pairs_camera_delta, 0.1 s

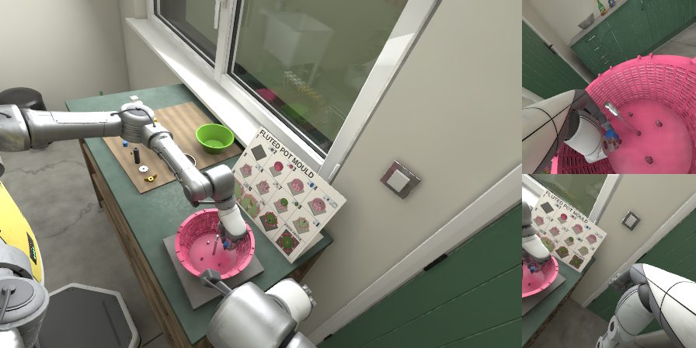R 17 265 513, -22 68 70, 77 -32 56, 104, tips 9 -10 133, 25 112 135, 6 113 135, -11 113 131. L -112 227 897, -25 65 72, -66 -65 37, 2, tips 17 -38 133, 17 -64 135, 7 -48 68, -11 -47 60. Base. Camera 867, 22 -68 -70

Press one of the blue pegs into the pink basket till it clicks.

R: position x=+0 y=+0 z=+0 rotation rx=-0.1 ry=+0.0 rz=-0.1 middle middle_x=+0 middle_y=+0 middle_z=+0 | L: position x=-2 y=+3 z=+6 rotation rx=-2.5 ry=+1.9 rz=-2.7 grip=-2 thumb thumb_x=+4 thumb_y=-34 thumb_z=-17 index index_x=+7 index_y=+35 index_z=-18 middle middle_x=+0 middle_y=+0 middle_z=+0 ring ring_x=+0 ring_y=+1 ring_z=+1
